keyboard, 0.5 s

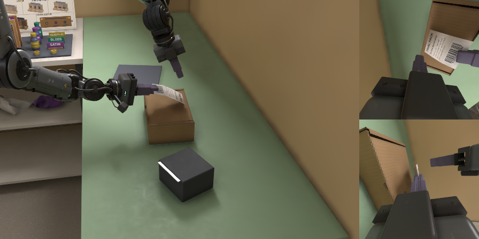R -83 630 1182, 89 20 40, 21 -98 3, 0. L 3 591 1228, 36 93 4, -92 36 -12, 0. Camera 1637, 0 54 84, 100 -1 0

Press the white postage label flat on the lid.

R> a4 f28 w1 L> d5 f29 s17 q1
